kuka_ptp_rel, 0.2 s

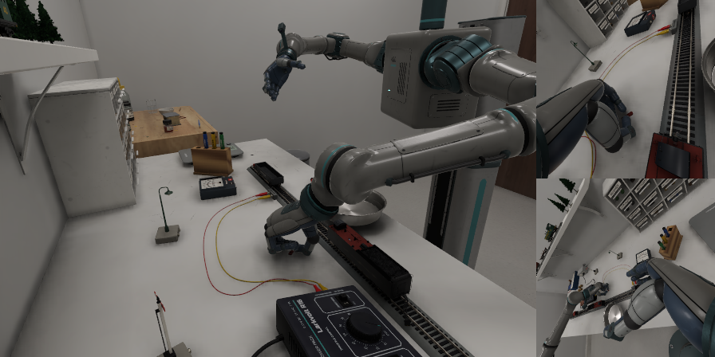R joints 115 66 72 123 123 37 -116, 455 3 282, -31 93 -20, 85 17 -50, 93, tips 15 -10 122, 21 103 119, 4 105 123, -13 105 119, -28 101 98. L joints 147 98 20 94 93 56 129, 484 439 -2, -4 -8 -100, -89 46 0, 0, tips 18 -36 104, 19 -59 104, 6 -36 87, -9 -31 79, -18 -33 70. Torso joints 702. Camera 523 945 364, 0 -92 -38, -100 3 -5

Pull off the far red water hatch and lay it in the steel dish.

L: PTP_REL {A1 0.15, A2 -0.17, A3 -0.53, A4 -0.13, A5 0.41, A6 -0.43, A7 -0.11}
